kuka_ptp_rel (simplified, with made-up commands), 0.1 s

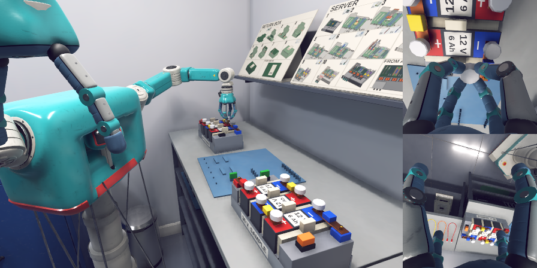R joints 122 88 -86 88 -61 115 121, 387 -418 1275, -1 0 -100, 0 100 0, 126, tips 0 -73 123, 72 0 123, 0 72 123, -72 0 123. L joints 54 100 -54 92 -78 87 87, 394 571 1028, 0 0 -100, 18 98 0, 20, tips 0 17 122, 17 0 122, 0 -16 123, -16 0 123. Torso joints 457. Base. Camera 587 -578 1341, -27 91 -32, 96 26 -7

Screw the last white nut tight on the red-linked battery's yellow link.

L: PTP_REL {A1 -1.20, A2 1.15, A3 -0.31, A4 -2.99, A5 0.94, A6 -0.46, A7 -4.24}
L: GRIP(5.0)
